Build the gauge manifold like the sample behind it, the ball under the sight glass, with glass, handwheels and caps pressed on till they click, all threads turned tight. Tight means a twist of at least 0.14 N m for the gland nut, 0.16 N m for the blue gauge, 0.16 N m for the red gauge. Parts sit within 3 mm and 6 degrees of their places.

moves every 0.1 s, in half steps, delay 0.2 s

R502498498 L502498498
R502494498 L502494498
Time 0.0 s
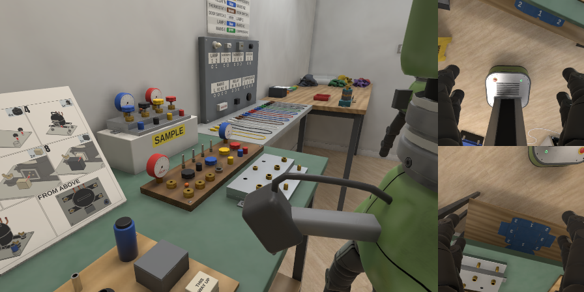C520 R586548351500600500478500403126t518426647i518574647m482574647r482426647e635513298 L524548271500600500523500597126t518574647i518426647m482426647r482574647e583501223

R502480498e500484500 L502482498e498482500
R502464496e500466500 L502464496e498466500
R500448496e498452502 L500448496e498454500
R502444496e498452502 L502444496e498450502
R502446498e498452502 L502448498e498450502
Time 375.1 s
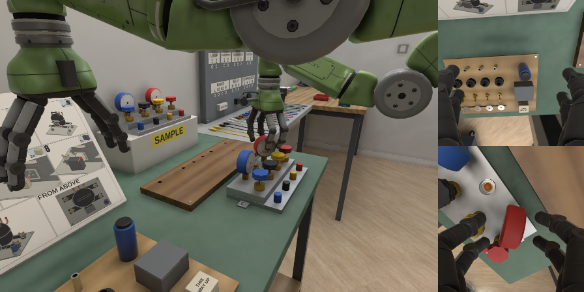C520 R535561423500600500453500588061t518461647i518539646m482538647r482462646e598520383 L446535336500600500560500580126t518574647i518426647m482426647r482574647e517490309

R502498500500380500500
R502498498500380500500
R502498500502380500500
R502500500500380500500
R502498498500380500500
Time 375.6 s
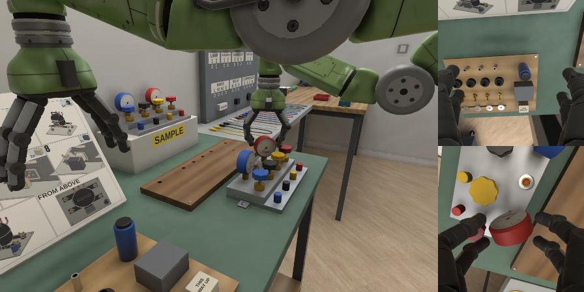C520 R535561423500600500400500504061t518461647i518539646m482539647r482462646e598518383 L447535336500600500560500580126t518574647i518426647m482426647r482574647e517490309

R502498498500380500500
R502498498500380500500
R502498500500380500500
R502500500500380500500
R502498500500380500500
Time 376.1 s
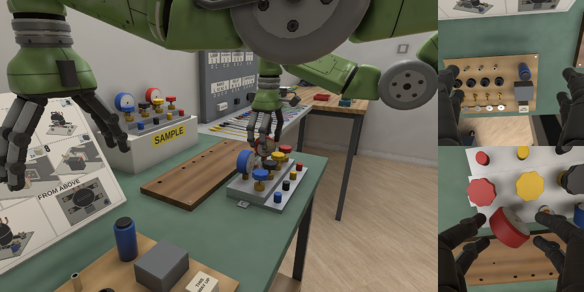C520 R535560423500600500448500415061t518461647i518539646m482539647r482462646e598516383 L447535336500600500560500580126t518574647i518426647m482426647r482574647e517490309

R502498500500380500500
R502498500500380502500
R502500498500380502500
R502498500502380500500
R502498498502380500500
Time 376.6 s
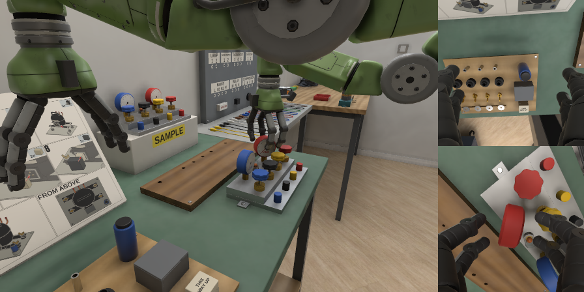C520 R535560423500600499549500413061t518461647i518539646m482539647r482462646e599513383 L446535336500600500560500580126t518574647i518426647m482426647r482574647e517490309

R502498498500380500500
R502500498500380500500
R502498500500380500500
R502498500500380500500
R502498500500380500500
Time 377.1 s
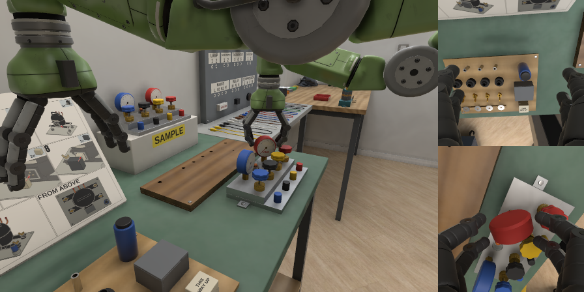C520 R535560423500600500600500500061t518461647i518539646m482539647r482462646e600509382 L447535336500600500560500580126t518574647i518426647m482426647r482574647e517490309

R502500500500380502500
R504500498500380502500
R502498500500382500500
R502498500500398500500
R502498500500420500500t500503500i500497500m500497500r500503500
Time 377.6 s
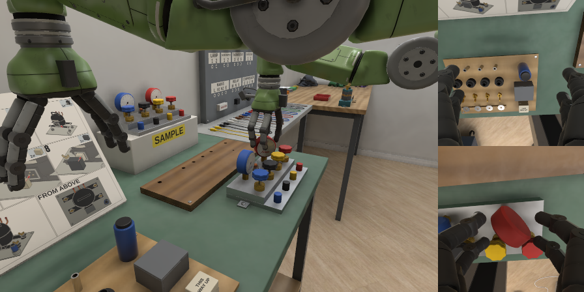C520 R535560423500600500549500587061t518461647i518539646m482539647r482462646e600506382 L446535336500600500560500580126t518574647i518426647m482426647r482574647e517490309

R502500498500454500500t500508500i500492500m500492500r500508500e502482500 Le498502502
Rt500512500i500488500m500488500r500512500
R502500500t500512500i500488500m500488500r500512500
Rt500512500i500488500m500488500r500512500
Rt500512500i500488500m500488500r500512500
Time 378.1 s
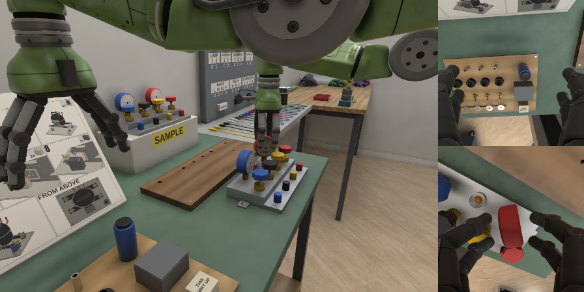C520 R535561423501600500503500600043t518471647i518530647m482530647r482470647e600502382 L447535336500600500560500580126t518574647i518426647m482426647r482574647e517490309

Rt500511500i500488500m500488500r500512500
Rt500507497i500491497m500489496r500509497
Rt500514493i500481491m500479490r500518491
Rt500521489i500472484m500469483r500527485
Ri500473486m500470485r500526487
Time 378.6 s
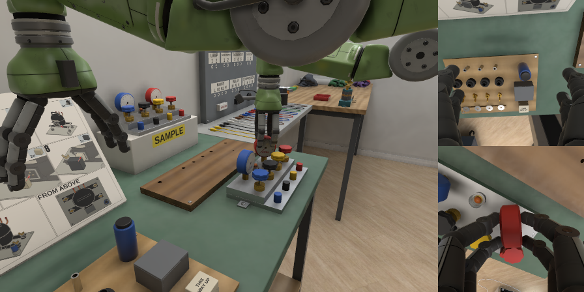C520 R535561423500600500504500600022t518481647i518518647m482520647r482483646e600502382 L447535336500600500560500580126t518574647i518426647m482426647r482574647e517490309

R502496498500504502500i500474487m500471486r500525487
R502498498500526502500
R502498498500554500500
R502498498500584500500
R502498498500604500500
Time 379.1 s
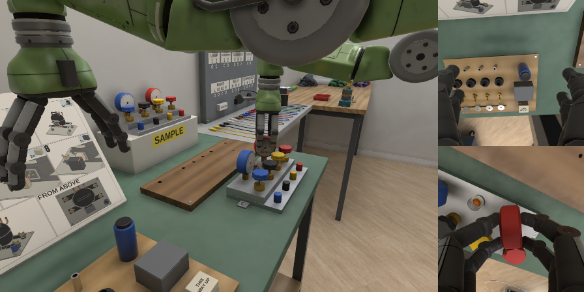C520 R535561423500600500515501599020t518482646i518517645m482519646r482483645e601502382 L447535336500600500560500580126t518574647i518426647m482426647r482574647e517490309

R502498498500614500500
R502498498500616500500
R502498498500614500500
R502498498500616500500
R502498498500616500500
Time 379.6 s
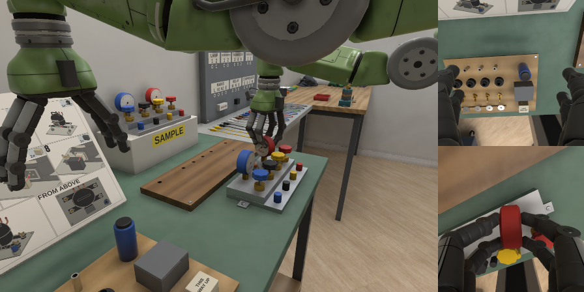C520 R535561423500600500588500547020t519482646i518517645m482519646r482483645e600506382 L446535336500600500560500580126t518574647i518426647m482426647r482574647e517490309

R502498498500616500500
R502498498500614500500
R502498498500614500500
R502498498500614500500
R502498498500616500500
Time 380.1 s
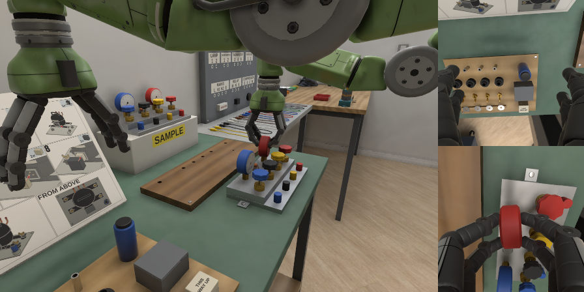C520 R535561423500600500587500450020t519482646i518517645m482519646r482483645e600509382 L446535336500600500560500580126t518574647i518426647m482426647r482574647e517490309

R502498498500616500500
R502498498500616500500
R502498498500614500500
R502498498500614502500
R502498498500616502500
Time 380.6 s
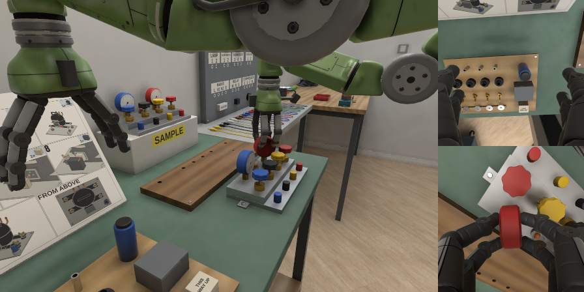C520 R535561423500600500503500400020t519482646i518517645m482519646r482483645e599513382 L446535336500600500560500580126t518574647i518426647m482426647r482574647e517490309

R502498498500616500500
R502498498498614500500
R502498498498614500500
R502498498500614500500
R502498498500616500500
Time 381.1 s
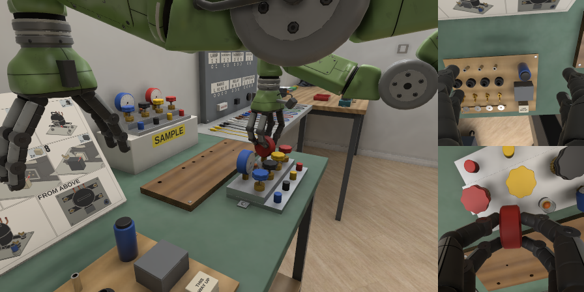C520 R535561423500600500417500444020t518482646i518517645m482519646r482483645e599516383 L447535336500600500560500580126t518574647i518426647m482426647r482574647e517490309

R502498498500616502500
R502498498500612502500
R502498498500596500500
R502498498500576500500m500471485r500524488
R502498498500544500500
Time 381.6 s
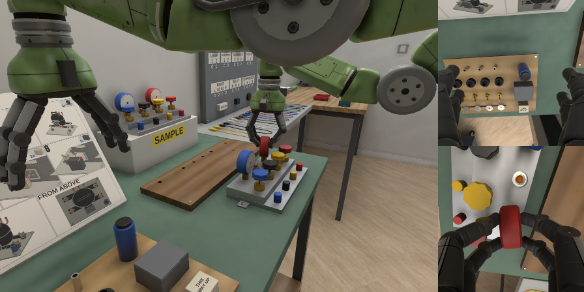C520 R535561423500600500408500540020t518481646i518517645m482519646r482483645e598518383 L447535336500600500560500580126t518574647i518426647m482426647r482574647e517490309

R502498498500518500500
Ri500476488r500523489
hold
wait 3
R500500498
Rt500521490r500522490
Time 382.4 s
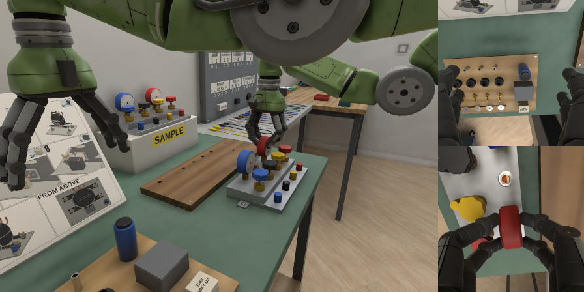C520 R535561423500600500421500562020t518481646i518517645m482520646r482484645e598519383 L447535336500600500560500580126t518574647i518426647m482426647r482574647e517490309

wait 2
R502498498t501516493i500482492m500477490r500517493
Rt500506498i500494498m500492497r500506498
Rt500499500i500501500m500501500r500499500
Rt500499500i500501500r500499500
R502498498t500499500i500501500m500501500r500498500
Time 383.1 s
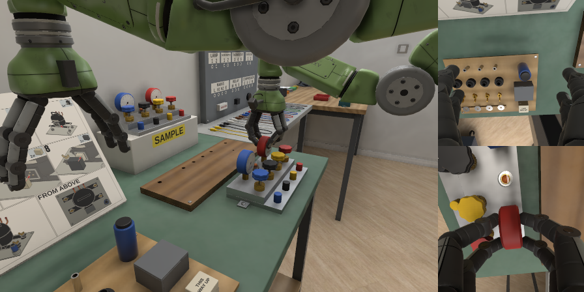C520 R535561423500600500421500562021t518480646i518517645m482521646r482484645e598519383 L447535336500600500560500580126t518574647i518426647m482426647r482574647e517490309

Rt500498500i500502500m500501500r500498500
Rt500494500i500507500m500505500r500493500
Rt501493500i500508501m500507500r500492501
Ri500507501m500505500r500492501
Rr500495501
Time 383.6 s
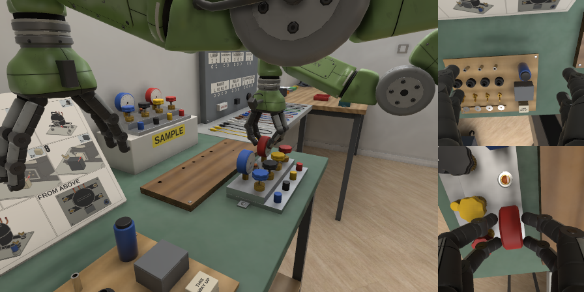C520 R535561423500600500422500563032t518475646i518523645m482525646r482478645e598519383 L446535336500600500560500580126t518574647i518426647m482426647r482574647e517490309

R502494500
R502476500i500502500
R502456498t500497500i500505500m500503500r500496500
R502436496500494500500t500491500i500510500m500509500r500490500
R504428492500482500500t500486500i500514500m500514500r500485500
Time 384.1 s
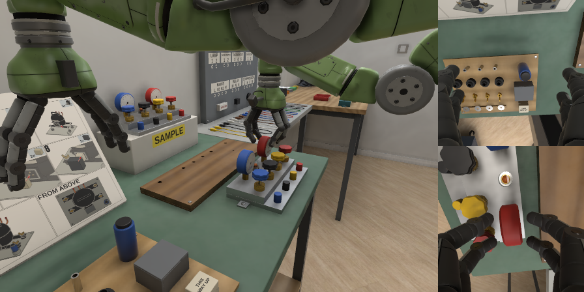C520 R535558423500600500422500563041t519471646i518528646m482529646r482472646e598518383 L446535336500600500560500580126t518574647i518426647m482426647r482574647e517490309

R509434477500452500500t500484500i500517500m500517500r500482500
R515444459500422500500t500483500i500518500m500518500r500482500
R519452451500404498500t500485500i500516500m500516500r500484500
R519456449500398500500
R517458449500396500500
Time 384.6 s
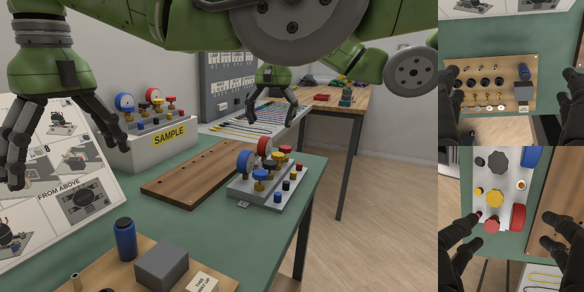C520 R537543417500600500404500528085t519449646i518550647m482551647r482449647e599509382 L446535336500600500560500580126t518574647i518426647m482426647r482574647e517490309

R517460449500396500500
R517460451500396500500
R517462453500400500500
R515468459500416498500
R512478471500440498500
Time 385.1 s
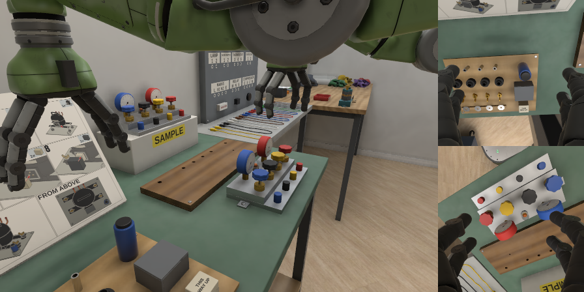C520 R541532404499600501420500440099t519442646i518558647m482558646r482442647e607498376 L446535336500600500560500580126t518574647i518426647m482426647r482574647e517490309

R507488484498468500500
R504496494498488500500
hold
R502500500
hold
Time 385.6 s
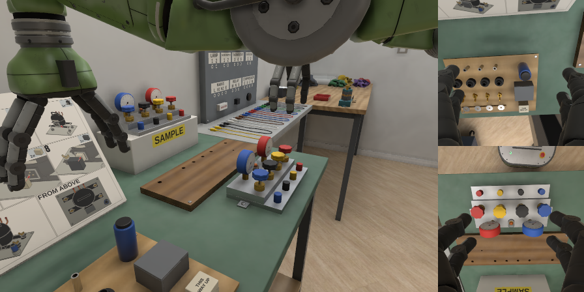C520 R543528399500600500447500415099t519442646i518558647m482558646r482442647e611492374 L447535336500600500560500580126t518574647i518426647m482426647r482574647e517490309

hold
hold
hold
hold
hold
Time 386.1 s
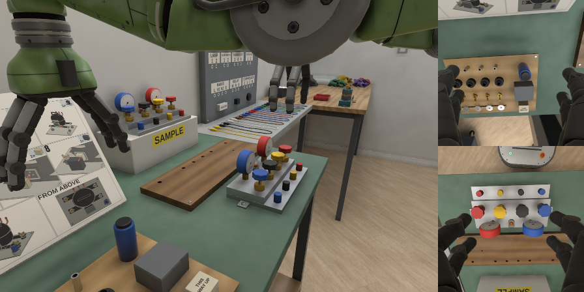C520 R543528399500600500447500415099t519442646i518558647m482558646r482442647e611492374 L447535336500600500560500580126t518574647i518426647m482426647r482574647e517490309

hold
hold
hold
hold
hold
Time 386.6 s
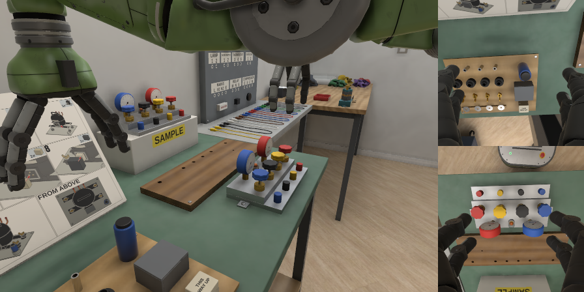C520 R543528399500600500447500415099t519442646i518558647m482558646r482442647e611492374 L447535336500600500560500580126t518574647i518426647m482426647r482574647e517490309

done
